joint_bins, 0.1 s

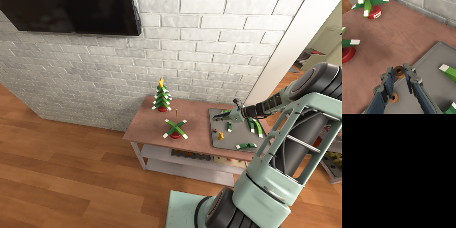R joints 35 46 8 96 54 52 51, 591 -87 98, 36 61 -71, 86 -50 1, 23. Torso joints 308. Base. Camera 0 147 687, 70 11 -71, 15 -99 0

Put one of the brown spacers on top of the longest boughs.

126 117 130 138 130 126 131 2 128 128 128 128
